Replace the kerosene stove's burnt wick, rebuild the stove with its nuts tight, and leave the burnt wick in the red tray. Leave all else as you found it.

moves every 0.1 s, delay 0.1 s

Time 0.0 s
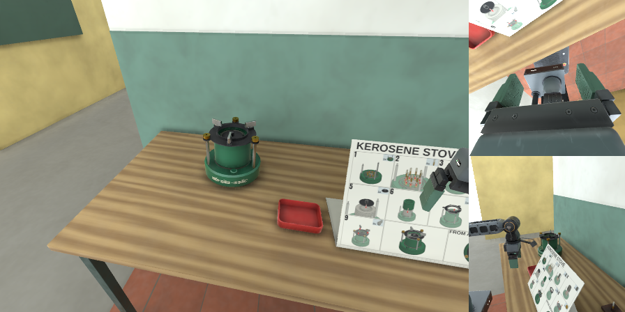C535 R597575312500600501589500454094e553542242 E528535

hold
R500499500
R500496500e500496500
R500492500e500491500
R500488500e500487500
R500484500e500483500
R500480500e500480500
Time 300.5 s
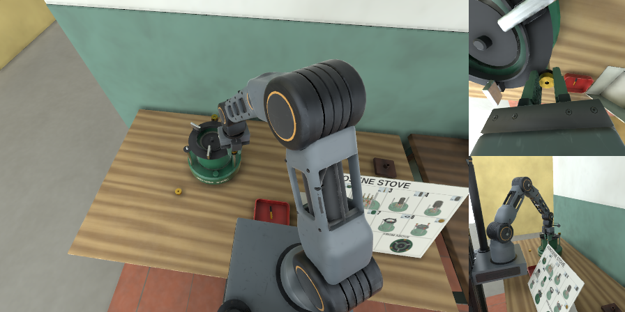C559 R496660354500600500600500510023e522551300 E509558

R500500500500557499500
R500500500500551499500
R500500500500542500500
R500500500500525500500
R500500500500510500500
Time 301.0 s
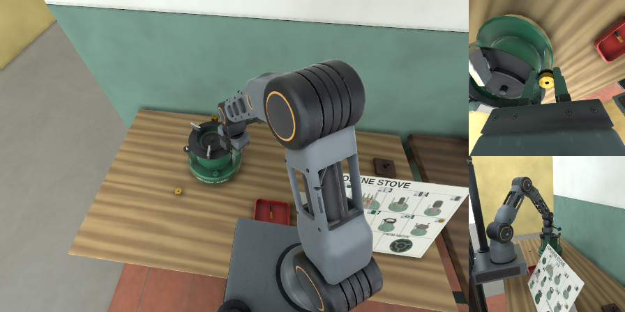C559 R496660354500600500566500425024e522551300 E509558

hold
hold
R500500500500502500516
hold
hold
hold
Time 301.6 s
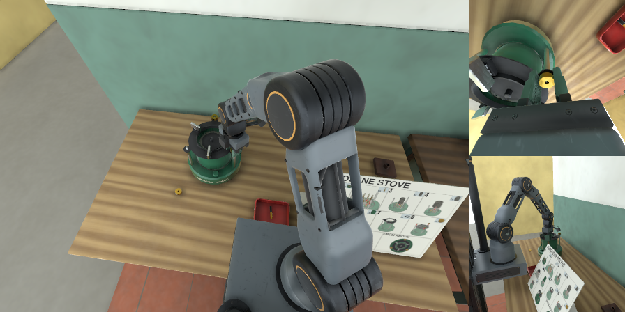C559 R496660354500600500559500419030e522551300 E509558

hold
hold
hold
hold
R500486500
R500474498500499500500
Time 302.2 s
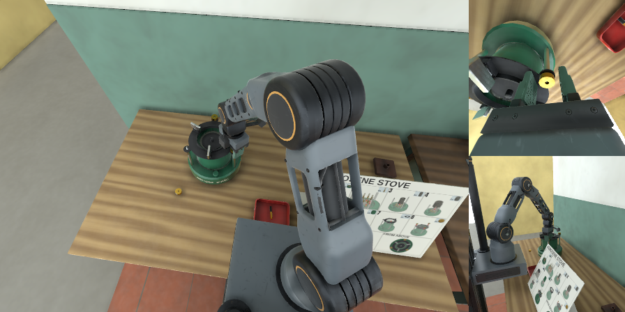C559 R496660354500600500558500419040e522551300 E509558

R497475488500497500500
R494485476500493500500
R489498465500484500500
R484510457500475500500
R479519456500469500500
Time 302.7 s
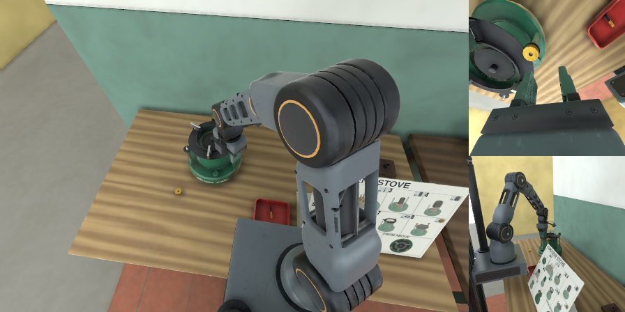C559 R493652342500600500572500431040e524544290 E509558

R476524460499467500500
R472528466499467500500
R469531472500468500500
R465534480500468500500
R462535488499467501500
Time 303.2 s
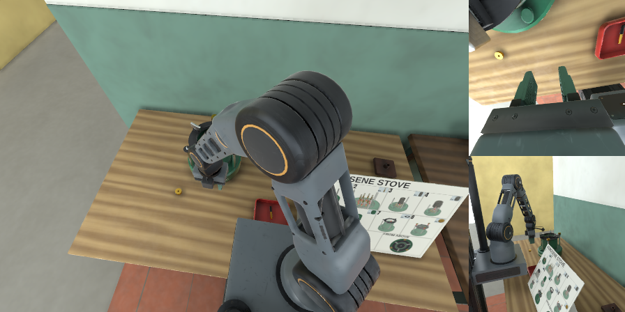C559 R478667322501600501599499486040e513547287 E509558

R460535497499467501500
R459534504500467501500
R459533510500467500500
R460531514500467500500
R461530518500468501500
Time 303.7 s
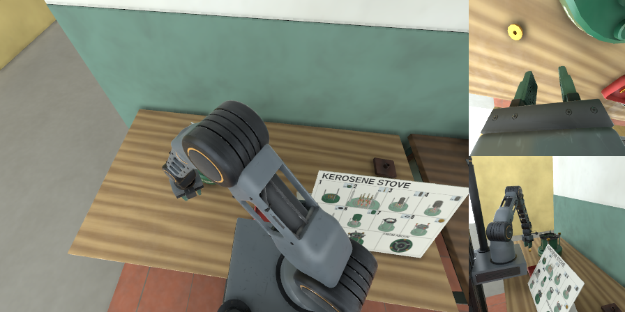C559 R453687324501600500585499553040e491568295 E509558

R463527521500470501500
R472520518500477501500
R482513512500485501500
R492506507500493501500
R498501503500498500500
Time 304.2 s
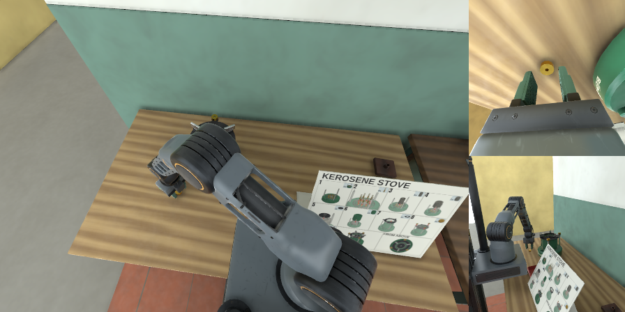C559 R440696331500600500560500580040e485582298 E509558

hold
R500500500
hold
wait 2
R500508500
R500516501
